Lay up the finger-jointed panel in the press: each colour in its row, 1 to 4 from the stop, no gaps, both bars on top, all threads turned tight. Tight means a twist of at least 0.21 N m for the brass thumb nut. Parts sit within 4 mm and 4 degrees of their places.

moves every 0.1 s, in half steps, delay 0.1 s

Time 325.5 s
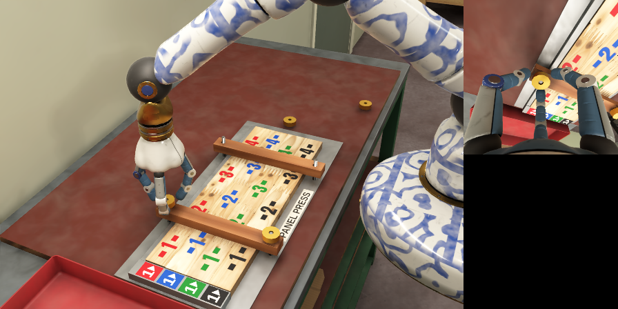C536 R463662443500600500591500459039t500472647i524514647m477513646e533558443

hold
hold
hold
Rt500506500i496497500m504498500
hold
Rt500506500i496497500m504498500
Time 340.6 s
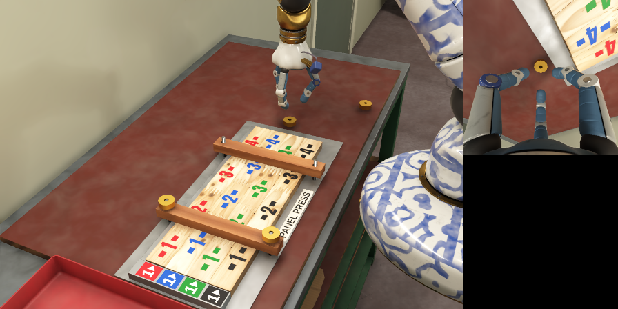C536 R530657529500600500400500502044t500470646i526515646m474515646e552546467

R499544502
R499560502
R500554500
R501542498
R501536498
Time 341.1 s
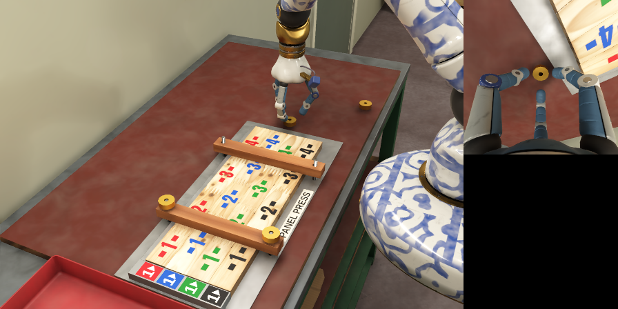C536 R530667529500600500400500502044t500470646i526515646m474515646e549551470

R500526500
hold
hold
Rt500502500i499500501m502498500
Rt500508500i494497501m507496500
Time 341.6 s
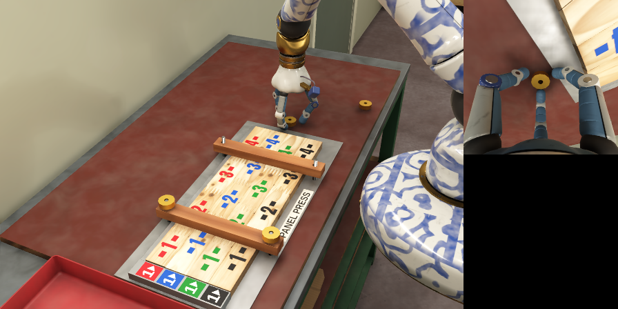C536 R530672529500600500400500502044t500470646i526515646m474515646e548553473

Rt500504500i498499500m502499500
Rt500504499i494497498m505497498
Rt500507497i489494496m510494496
Rt500508497i488493496m511493496
Rt500505498i493496498m507496497
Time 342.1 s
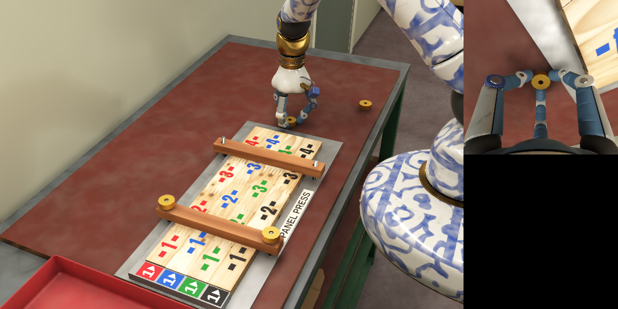C536 R530672529500600500400500502028t500478645i519511645m482511645e548553473

hold
R500496500
R500482500
R500464500i493497497
R500442500
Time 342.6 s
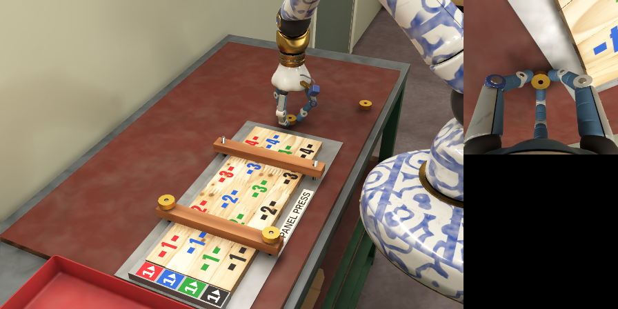C536 R530671529500600500400500502028t500478645i519511645m482511645e548552472

R500428500t500505498m506495497
R500428500t500506498i492496497m507495497
R500440500e513478475
R500464500e505490484
Re502498494
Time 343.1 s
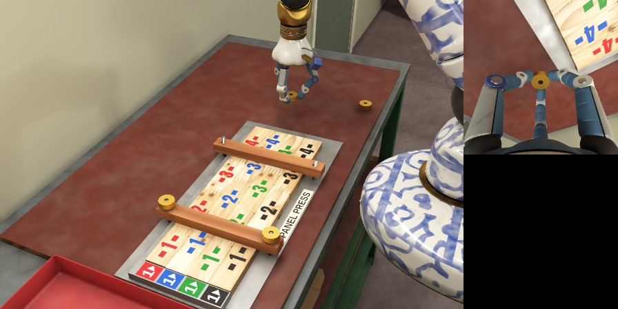C536 R530654529499600500400499502027t500478645i519510645m482510645e553545466

hold
hold
R505500469500464500500
R509500440500430500500
R514496421500410500500
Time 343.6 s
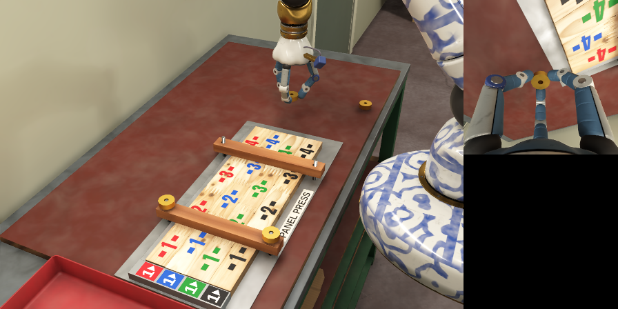C536 R531654525500600500401500485027t500478645i519510645m482510645e555544465

R513496415500402500500
R512498412500398500500
R512498412500398500500
R513498415498400499500
R513498415498400499500
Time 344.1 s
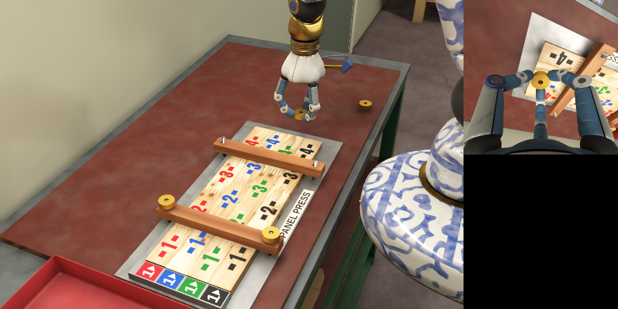C536 R534653502499600501449500414027t500478645i519510645m482510645e568534456

R512498412498400499500
R512496412500400500500
R514498413500400500500
R513500418498404499500
R511516438498428499500
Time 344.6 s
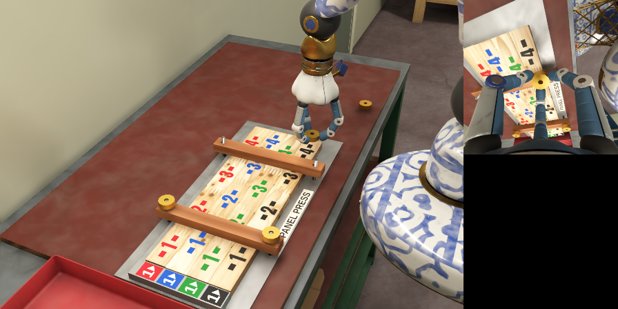C536 R537653480499600501537501407027t500478645i519510645m482510645e579529449

R506530462498456499500
R502524484498478499500
R501508496
hold
hold
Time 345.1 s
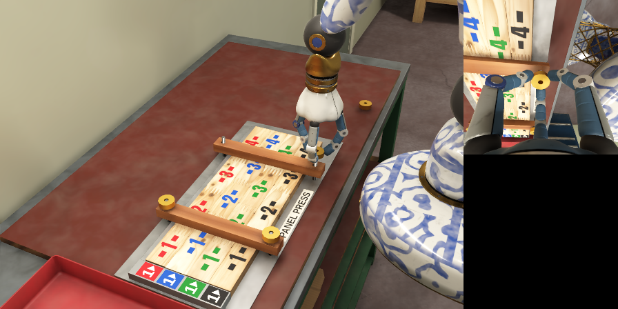C536 R538657472500600500563500422027t500478645i519510645m482510645e579529448

R497504500
R497508500
R498512499
R500514500e484504498
hold
